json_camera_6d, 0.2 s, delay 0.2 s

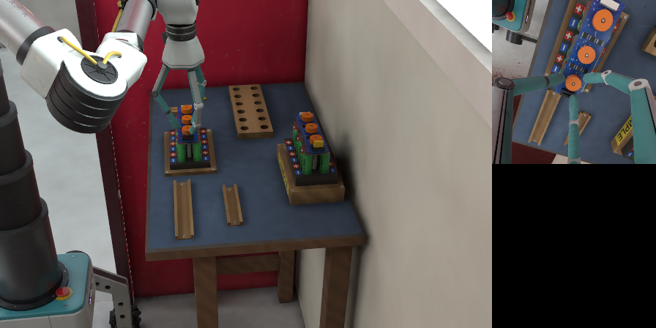R -126 -86 1417, 1 84 55, 100 0 -2, 32, tips 0 -22 199, 19 11 199, -19 11 199. Camera 804, -1 -84 -55
{"arm": {"position": [-0.126, -0.086, 1.417], "rotation": [0.013, -0.549, 0.835, 1.000, 0.000, -0.016], "gripper": 0.032, "thumb": [0.000, -0.022, 0.199], "index": [0.019, 0.011, 0.199], "middle": [-0.019, 0.011, 0.199]}}

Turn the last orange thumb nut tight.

{"arm": {"position": [-0.126, -0.086, 1.417], "rotation": [-0.879, -0.259, 0.401, 0.477, -0.485, 0.733], "gripper": 0.032, "thumb": [0.000, -0.022, 0.199], "index": [0.019, 0.012, 0.200], "middle": [-0.019, 0.011, 0.199]}}
